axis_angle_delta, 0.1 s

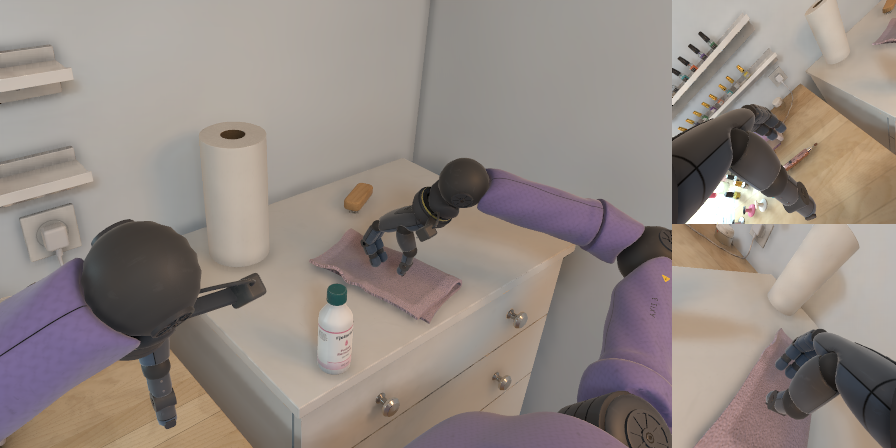R 611 -331 61, 0 0 -100, 98 19 0, 29, tips 17 19 105, 26 63 106, 7 63 106. L 458 150 223, 0 -1 -100, -100 0 0, 83, tips 17 11 104, 26 -92 107, 7 -92 107. Camera 54 277 628, 64 -56 -52, -64 -77 4

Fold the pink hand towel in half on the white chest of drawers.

right position: -4.4 -0.2 0.0; rotation: 0.10 0.99 0.01 0.6; gripper: 2.7; thumb: 0.0 -0.1 0.0; index: 0.0 0.0 0.1; middle: 0.0 0.0 0.1
left position: 0.0 0.0 0.0
